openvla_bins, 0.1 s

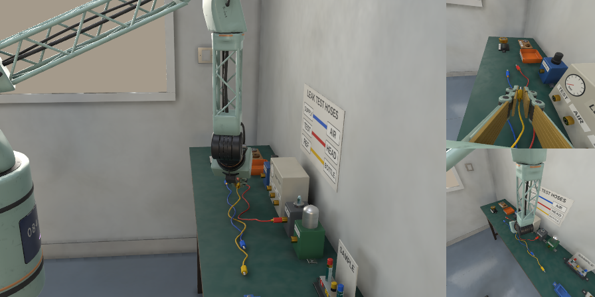R 53 117 1625, 12 37 92, 99 7 -15, 14. Base. Camera 708, 1 -95 -32

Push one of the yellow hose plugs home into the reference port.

130 130 120 128 146 133 0 128 128 128
